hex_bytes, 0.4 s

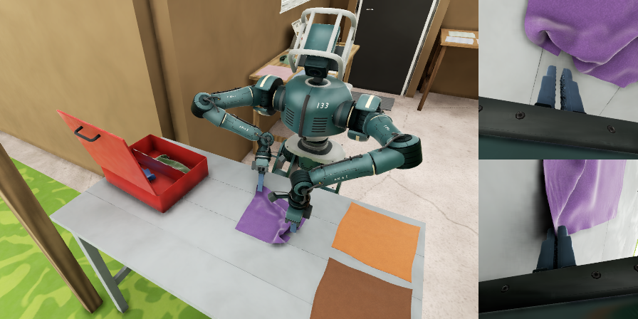R 70 809 863, -13 74 -66, -13 -68 -73, 2. L 173 772 627, -1 100 1, 42 -1 91, 8. Base. Camera 833, -1 60 80, 100 2 0

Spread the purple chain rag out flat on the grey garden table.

800800800800800800FFF85E7709758137FF782FFF800800800
